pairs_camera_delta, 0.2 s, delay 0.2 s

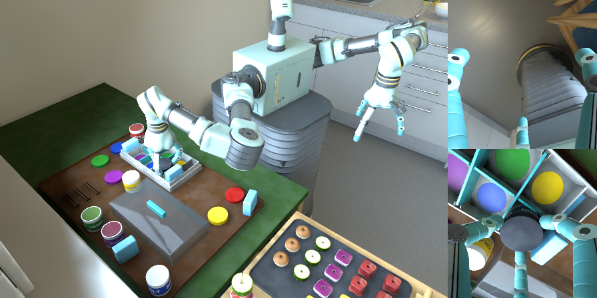R -196 47 1062, -2 73 68, 81 41 -42, 56, tips 0 -37 146, 30 16 146, -33 16 146. L 462 -70 1018, 2 77 64, -77 42 -48, 142, tips 0 82 147, 71 -41 147, -71 -41 147. Base. Camera 1547, -2 -77 -63

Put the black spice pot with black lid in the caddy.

R: position x=-1 y=-3 z=-4 grip=+7 thumb thumb_x=+0 thumb_y=-4 thumb_z=+0 index index_x=+2 index_y=+2 index_z=+0 middle middle_x=-2 middle_y=+1 middle_z=+0 | L: position x=+0 y=+0 z=+0 | base forward=+0 left=+0 turn_left=+0.0
